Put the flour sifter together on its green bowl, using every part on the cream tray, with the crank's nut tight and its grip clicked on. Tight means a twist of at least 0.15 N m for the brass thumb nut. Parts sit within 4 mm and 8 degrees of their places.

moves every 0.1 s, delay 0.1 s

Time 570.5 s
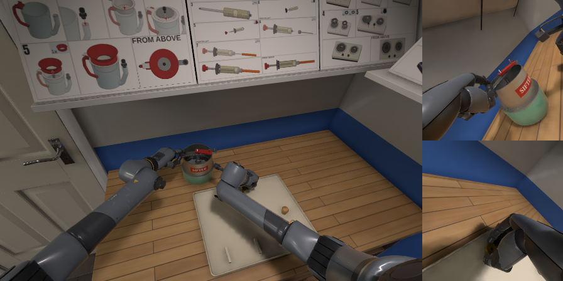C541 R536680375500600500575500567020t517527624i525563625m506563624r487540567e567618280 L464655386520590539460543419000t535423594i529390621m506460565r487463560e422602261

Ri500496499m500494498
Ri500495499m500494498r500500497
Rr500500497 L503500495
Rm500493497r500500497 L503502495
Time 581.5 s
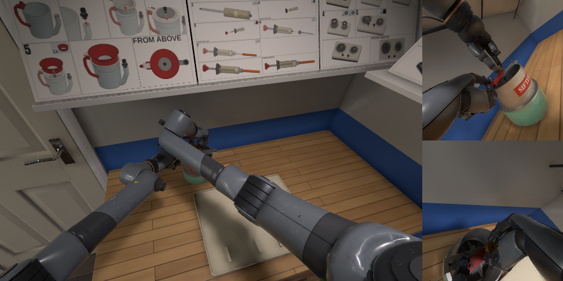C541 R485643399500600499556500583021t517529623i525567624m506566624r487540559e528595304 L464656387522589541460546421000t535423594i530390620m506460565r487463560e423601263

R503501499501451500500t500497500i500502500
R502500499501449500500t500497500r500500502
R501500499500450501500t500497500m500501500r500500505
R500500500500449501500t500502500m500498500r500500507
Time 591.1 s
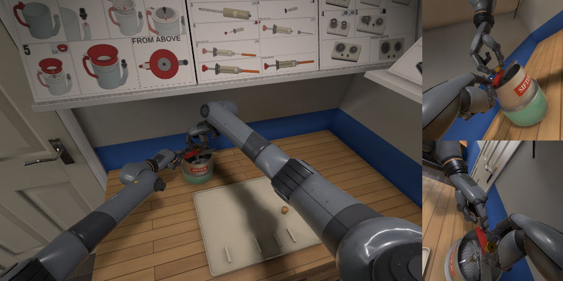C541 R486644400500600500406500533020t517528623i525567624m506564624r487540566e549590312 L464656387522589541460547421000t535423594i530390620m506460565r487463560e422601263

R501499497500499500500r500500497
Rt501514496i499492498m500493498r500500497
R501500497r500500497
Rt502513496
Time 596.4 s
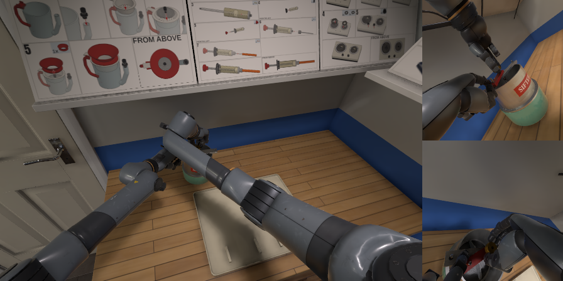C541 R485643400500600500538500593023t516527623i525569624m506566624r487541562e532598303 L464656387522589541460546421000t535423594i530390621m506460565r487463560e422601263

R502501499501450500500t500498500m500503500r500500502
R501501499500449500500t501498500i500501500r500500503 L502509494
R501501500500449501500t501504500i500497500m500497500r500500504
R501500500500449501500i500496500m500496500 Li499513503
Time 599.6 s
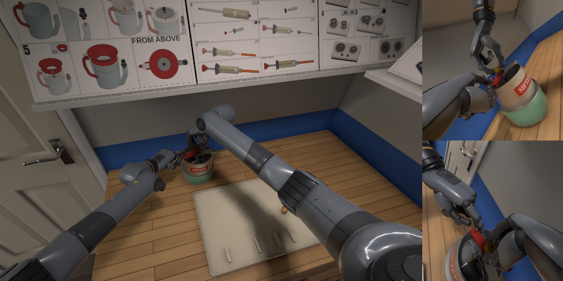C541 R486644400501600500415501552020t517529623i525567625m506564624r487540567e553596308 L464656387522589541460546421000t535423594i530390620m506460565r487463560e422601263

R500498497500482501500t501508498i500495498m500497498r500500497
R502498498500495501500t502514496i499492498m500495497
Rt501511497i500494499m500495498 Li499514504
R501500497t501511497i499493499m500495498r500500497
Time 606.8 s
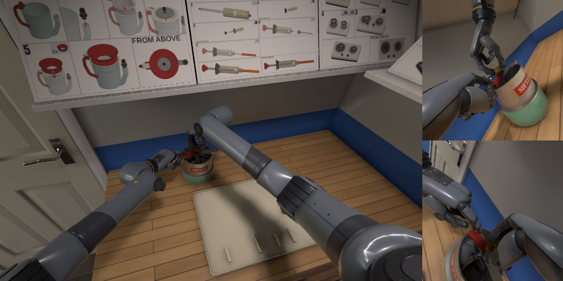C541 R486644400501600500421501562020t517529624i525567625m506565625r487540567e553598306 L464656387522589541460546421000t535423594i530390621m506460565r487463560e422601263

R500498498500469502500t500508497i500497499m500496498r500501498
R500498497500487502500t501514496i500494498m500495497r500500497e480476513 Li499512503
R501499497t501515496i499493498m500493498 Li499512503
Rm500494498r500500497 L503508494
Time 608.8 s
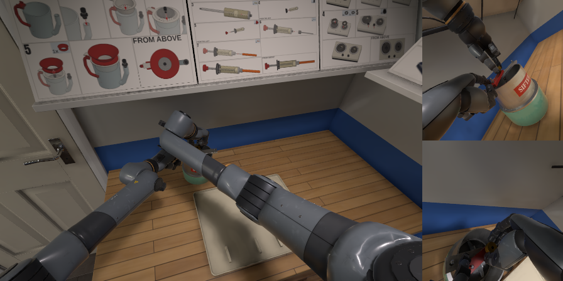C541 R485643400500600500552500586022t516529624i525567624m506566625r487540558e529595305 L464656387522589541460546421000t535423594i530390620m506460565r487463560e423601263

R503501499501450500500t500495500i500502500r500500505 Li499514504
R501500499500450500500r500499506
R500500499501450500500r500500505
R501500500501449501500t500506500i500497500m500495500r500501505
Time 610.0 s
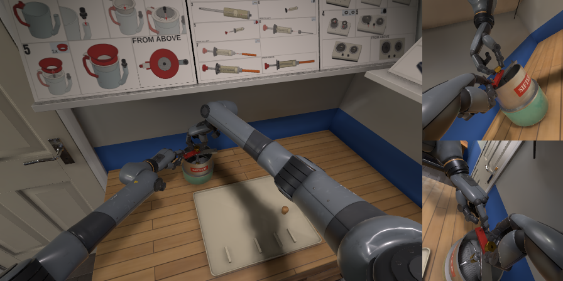C541 R486644400501600500407501536017t517531623i525566624m506563624r487540565e551589313 L464656387522589541460547421000t535423594i530390621m506460565r487463560e422601262

R500501499500547500500t502513496m500494498r500500497e494524484
R499501500500549500500
R498502500500551500500i499493498r500500497
R499502500500550500500
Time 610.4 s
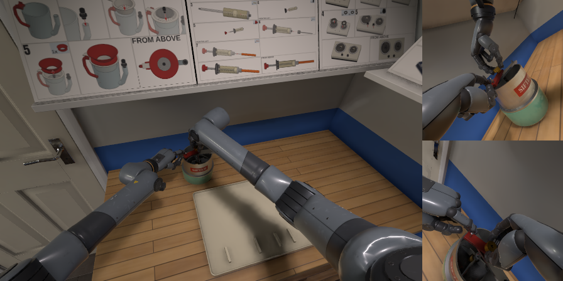C541 R486644400500600499452501588016t517532623i525566625m506564624r487540561e552601304 L464656387522589541460546421000t535423594i530390621m506460565r487463560e422601263

R499502499500551500500
R499502499499551499500t501510497i500495498m500495498r500500498e455483507
R498502499499550499500t501504499i500498500m500498500r500500499
R499502499500548499500t501500500i500501500m500501500r500500501e446462513
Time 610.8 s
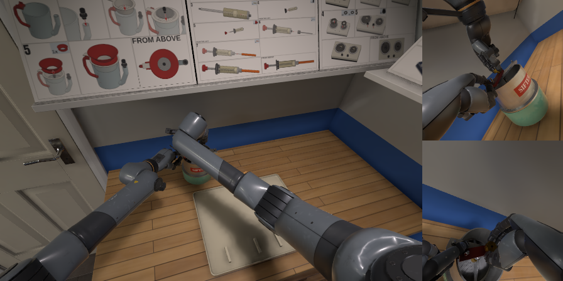C541 R485644400499600499526501596017t516531623i525565624m506563624r487540559e540602302 L464656387522589541460546421000t535423594i530390621m506460565r487463560e422601263

R500501498500532499500t500499500i500502500m500502500
R501501498500510499500t501499500i500503500m500502500e480478508
R501501499500484499500t500499500i500503500m500502500
R503501499500463500500t500497500i500504500m500503500
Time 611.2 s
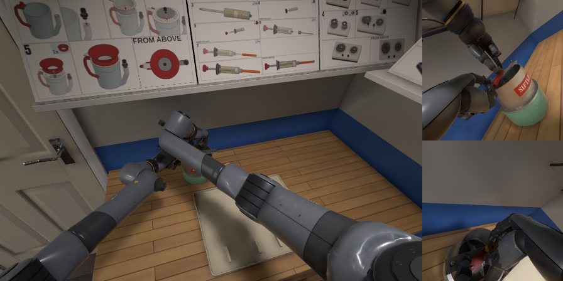C541 R485644400500600500556500583021t516529623i525568624m506566624r487540560e529595305 L464656387522589541460546421000t535423594i530390621m506460565r487463560e423601263

R503501499501453500500i500501500m500503500
R502500499501450500500m500502500
R501500499500449500500t500498500m500501500r500500503
R501501500500449501500t501501500m500499500r500500507
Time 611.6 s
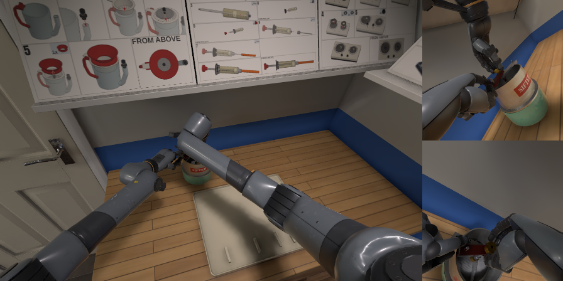C541 R485644400501600500499500600026t516527623i526570624m506569624r487540560e545602303 L464656387522589541460546421000t535423594i530390621m506460565r487463560e422601263

R501501500501451501500t501504500i500497500m500496500r500500506
R502500500501451501500 Li499513504
R502499499500453501500i500497500m500496500
R501499499500455501500t500503500i500497500m500502500
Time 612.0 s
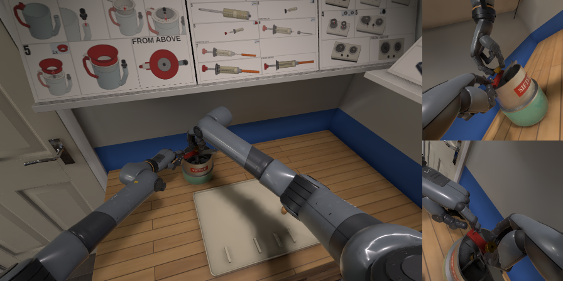C541 R486644400501600500425501566021t517529623i525567624m506566624r487540567e555598307 L464656387522589541460546421000t535423594i530390621m506460565r487463560e422601263

R500499498500464501500i500499500m500499500
R499498498500482502500t500508498i500496499m500496499r500500497
R500500497499505501500t501513496i500494499m500492498
R501501498499528500500m500494498r500500497e497518490
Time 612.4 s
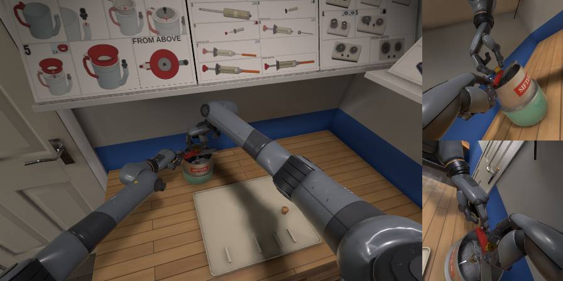C541 R486644400500600500405500530019t517530623i525566624m506565624r487540566e550588313 L464656387522589541460546421000t535423594i530390621m506460565r487463560e422601263

R501501499500542500500t502510497r500500497
R500501500500548500500t502511497m500494498r500500497 Li499513503
R499501500499550500500t502513496i500494498m500493497
R499502500500550500500r500500497
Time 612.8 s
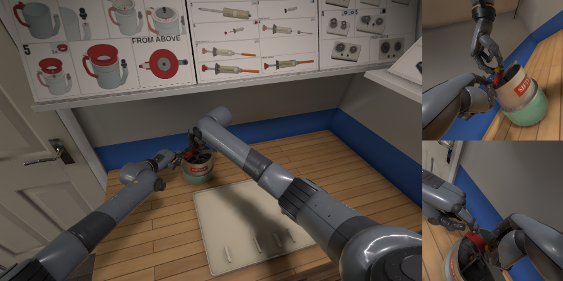C541 R486643400500600499442501582017t517531623i525565625m506564624r487540561e554599306 L464656387522589541460546421000t535423594i530390620m506460565r487463560e422601263

R499502500500551500500t502514496i499493498m500493498 Li499513504
R499502500499550499500r500501497 Li499514504
R499502500499550499500t501509498i500496499m500496499r500500499e450479509 Li499514504
R500503499499551499500t500502500i500499500m500499500r500500501 Li499514504
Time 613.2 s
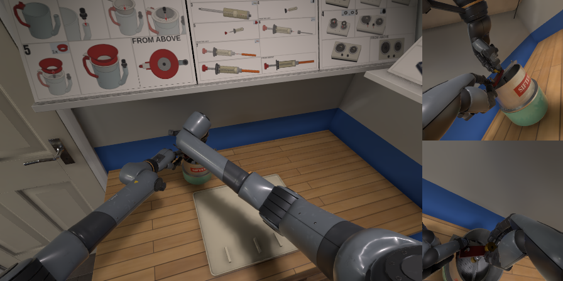C541 R485644400499600499514501599016t517531623i525564624m506564624r487541558e542603302 L464656387522589541460546421000t535423594i530390620m506460565r487463560e422601263

R500503498500543499500t500499500i500501500m500501500e449463512
R500502497500524498500i500502500m500502500
R502501498500501499500t501499499i500503500m500502499r500500501e491487507
R502501498500475500500t501498499i500504500m500503499 Li499514505
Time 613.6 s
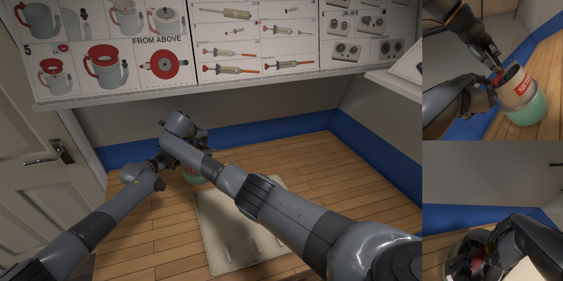C541 R485644400500600500559500580020t516529623i525566624m506566624r487541560e528594305 L464656387522589541460546421000t535423594i530390620m506460565r487463560e423601263

R503501499500458500500t501497500m500503500 Li499515505
R502501500501451500500t500498500i500501500m500502500 Li499514505
R501501500501450500500t500497500i500501500m500502500r500500503 Li499514504
R501501499500449500500t500497500m500501500r500500504
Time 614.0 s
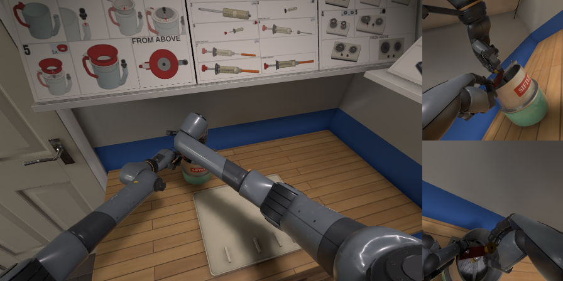C541 R485644400500600500501500600025t517527623i526569624m506569624r487541560e543601304 L464656387522589541460546421000t535423594i529390621m506460565r487463560e422601263

R501500499500449501500t500503501i500498501m500497501r500500506 Li499513504
R502500500501450501500t500503501i500497501
R502499500501452501500t500504500i500496500m500496500
R502500500500454501500t500505500i499494500m500495500
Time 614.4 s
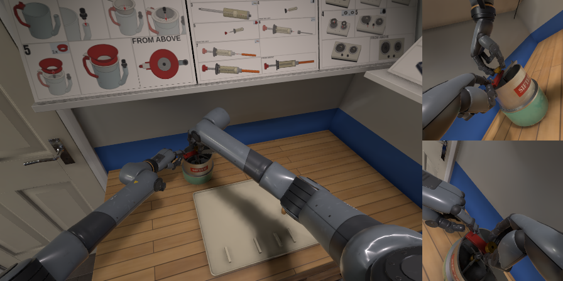C541 R486644399501600500432501574023t517528624i525567625m506567625r487540566e555599306 L464656387522589541460546421000t535423594i529390621m506460565r487463560e422601263

R501499500500456501500t500503499i500497499m500498499 Li499512503
R500498498500471501500t500508498i500495499m500497499r500500498 Li499512503
R499498497500488502500t501513496i500493498m500496498r500500497 Li499512503
Rt501514496i499493498m500495498 Li499513503
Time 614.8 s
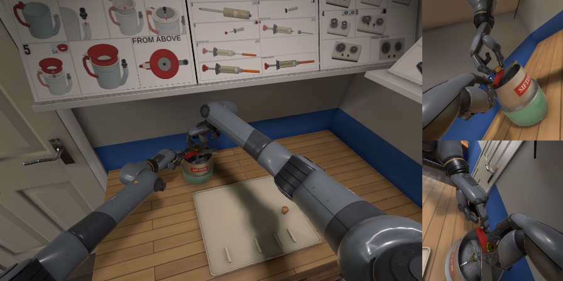C541 R486644399500600500405500530018t517530623i525565625m506564624r487541566e551588313 L464656387522589541460547421000t535423594i530390621m506460565r487463560e422601262

Rt502514496i499492498m500493498r500500497
Ri499491497r500500497 Li499513504
Li499513504
Rt501510497i499493498m500496498r500500497 Li499514504
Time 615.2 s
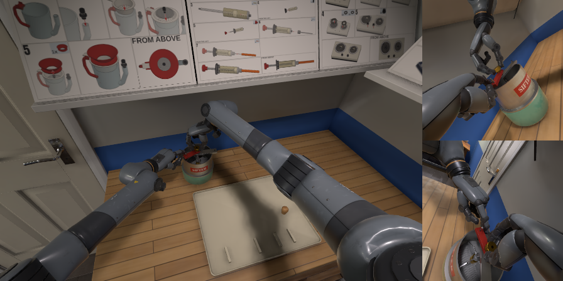C541 R486644400499600500404500529016t517531623i525564625m506563624r487541562e550588313 L464656387522589541460546421000t535423594i530390620m506460565r487463560e422601263

Rt501509498i500494499 Li499513504
Rr500500497 Li499513504
Rr500501497 Li499513504
Li499513504
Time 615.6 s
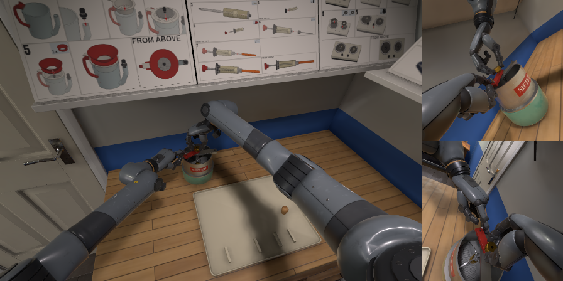C541 R486644400500600500404500530017t517531623i525564625m506564624r487541559e550588313 L464656387522589541460546421000t535423594i530390620m506460565r487463560e422601263

Li499513504
R500501497499507499500t501509498i500495498m500497499r500501499
R500502498499525499500t501508498e494517490
R501502499500540500500e495529482
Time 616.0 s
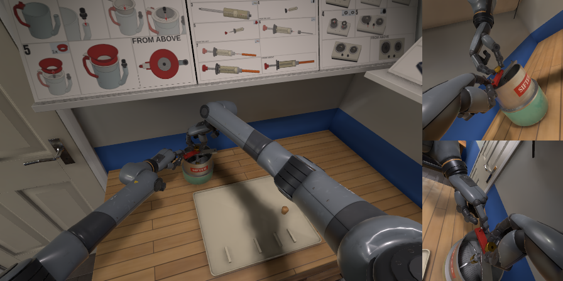C541 R486644400501600499408501538017t517530623i525564625m506564624r487542557e551589313 L464656387522589541460546421000t535423594i530390620m506460565r487463560e422601263

R501502499500547500500t502510498
R500501499500549500500t502512496i499494498m500495498
R499502500500551500500t502514496i499493498
R499502500500551499500
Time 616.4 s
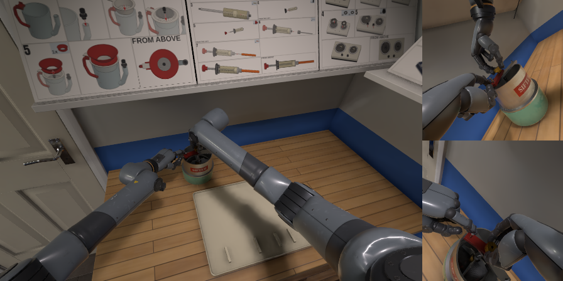C541 R486644400500600499455501590017t517531623i525565624m506564624r486542557e552601304 L464656387522589541460546421000t535423594i530390620m506460565r487463560e422601263

R498502499500550499500i499492498m500494498
R498502499500550499500t502510498i500494499m500496499e455481508
R499502499500550499500t501503500i500498500m500499500 Li499514505
R500502498499545499500t500499500i500501500m500501500
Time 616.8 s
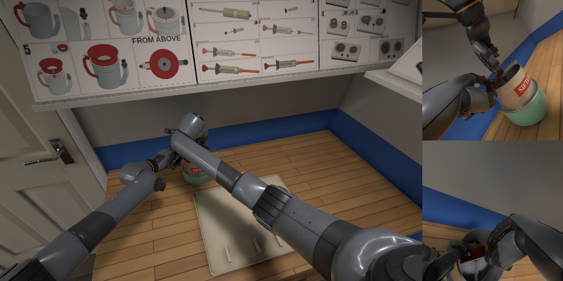C541 R485644400499600500530501596017t516531623i525564625m506564624r486542557e538602302 L464656387522589541460546421000t535423594i530390620m506460565r487463560e422601263

R500502497499528499500i500502500m500502500e462466511
R501502497500506499500t501499500i500503500m500502500 Li499512504
R503501499500481499500t501498500i500503500m500502500 Li499514504
R502502499500462500500t500496500i500504500m500504500 Li499514504
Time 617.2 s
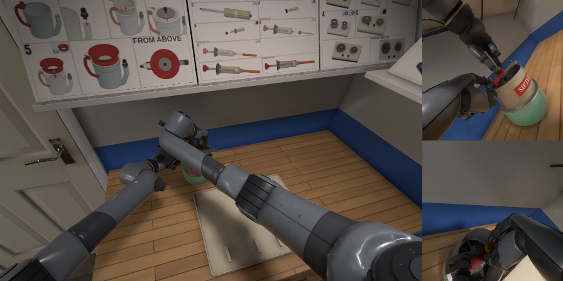C541 R485644400500600500555500584021t517529624i525567625m506566624r486542557e529595305 L464656387522589541460547421000t535423594i530389621m506460565r487463560e423601263

R502501499501453500500i500502500m500503500 Li499514504
R502501499501451500500t500496500r500499504
R501501500500450500500i500501500m500501500r500498506 Li499513503
R501501500500449500500t500503500i500497500m500498500r500498510 Li499513503
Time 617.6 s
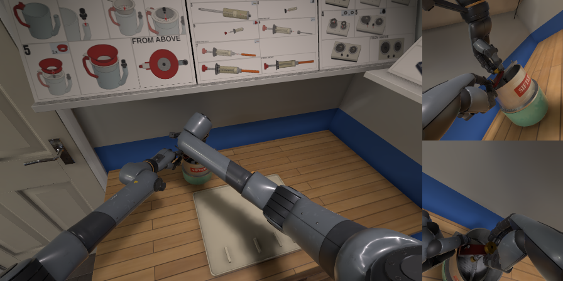C541 R485644400501600500488500599028t517525624i526569625m506569624r487542558e544603303 L464656387522589541460547421000t535423594i529390621m506460565r487463560e422601263

R501500500500449501500t500506500i499494500m500495500 Li499512503
R502499500500449501500 Li499512503
R502499499500452501500t500505500i500495500m500495500 Li499512503
R501500498500455501500t500502499i500498499m500500499 Li499512503
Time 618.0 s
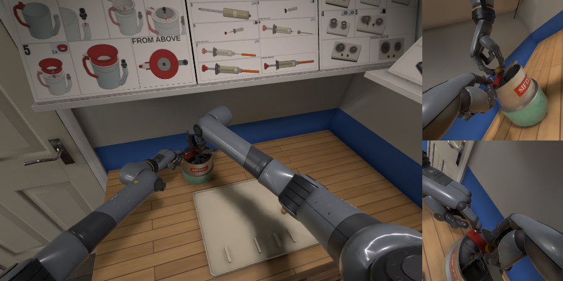C541 R486644400502600500422501563020t517529624i525565625m506565625r487540567e554598307 L464656387522589541460546421000t535423594i530390620m506460565r487463560e422601263

R500499498500468502500t501508497i500496498m500497498r500500498e471464521
Rt501513496i499493498m500495498r500500497 Li499513504
R501499498500510500500t501514496m500494498e489502499 Li499513504
R501500498499531500500t501511497m500495498r500500497e496522487
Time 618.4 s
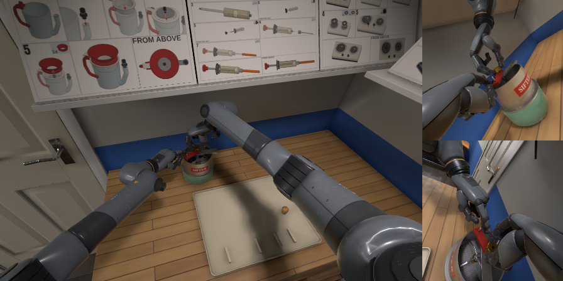C541 R486644400501600500406501533017t517531623i525564625m506564624r487540565e551588313 L464656387522589541460546421000t535423594i530390620m506460565r487463560e422601262

R501501499499544500500t501509498m500496499r500500497 Li499513504
R500501500500549500500t501511497m500495498 Li499513504
R499501500500550500500t501512497i499493498r500500497 Li499513504
R499501500500551500500t502513496m500494498r500500497
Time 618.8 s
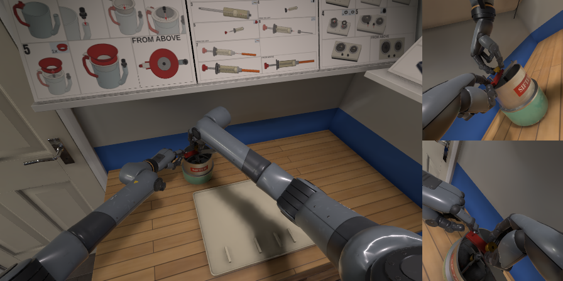C541 R486644400500600499445501584017t516531623i525564625m506564624r487540562e553600305 L464656387522589541460546421000t535423594i530390620m506460565r487463560e422601263

R499501500500550500500t502514496i499491498m500493498
R499502499500550499500r500501497 Li499514505
R499502499500550499500t501507498i500496499m500497499r500500499e450477509 Li499514505
R499502498499550499500t500501500i500501500m500501500r500500501 Li499514505
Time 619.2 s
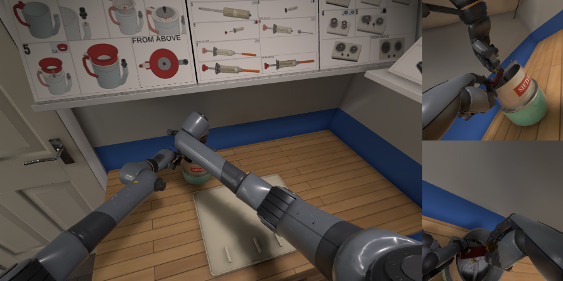C541 R485644400499600499519501598016t516531623i525563625m506564624r487541558e541603302 L464656387522589541460546421000t535423594i530390621m506460565r487463560e422601263

R500502498499539499500t500499500i500502500e452462513
R500501497500519498500t500499500i500502500m500502500 Li499512504
R503501499500495499500t501498500i500503500m500502500r500500501 Li499513504
R502501499500472500500t501498500i500503500m500503500e521507502
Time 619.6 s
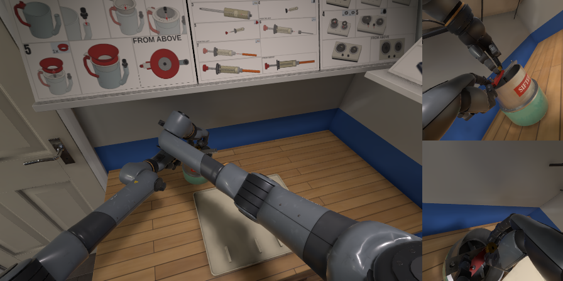C541 R485643400500600500559500581021t516528623i525565625m506566624r487540560e528594305 L464656387522589541460547421000t535423594i530389621m506460565r487463560e423601263

R502501499500458500500t500496500i500504500m500504500 Li499514503
R502501499500452500500t500497500i500504500m500502500r500500502 Li499514503
R502501499500450500500m500501500r500500504 Li499513503
R501501499501449500500t500499500r500500505 Li499512503
